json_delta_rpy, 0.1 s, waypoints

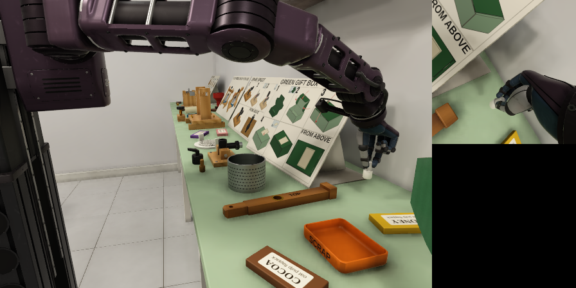R 663 -256 88, 1 0 -100, 96 30 1, 5, tips 13 30 104, 20 47 106, 5 48 106, -8 34 52, -18 33 47. Base. Camera 170 -701 296, 28 92 -26, 95 -30 -4

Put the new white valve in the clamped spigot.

{"arm": {"position": {"x": -43.8, "y": 44.3, "z": 43.4}, "rotation": {"roll": 0.0, "pitch": 0.5, "yaw": 5.5}, "grip": 0.00, "thumb": {"thumb_x": 0.0, "thumb_y": 5.5, "thumb_z": -1.6}, "index": {"index_x": -0.7, "index_y": -1.8, "index_z": -0.6}, "middle": {"middle_x": 0.4, "middle_y": -2.5, "middle_z": -1.1}, "ring": {"ring_x": 0.0, "ring_y": 0.0, "ring_z": -1.5}, "little": {"little_x": 0.4, "little_y": 0.1, "little_z": -0.3}}, "base": {"forward": 0.1, "left": -0.2, "turn_left": 0.0}}
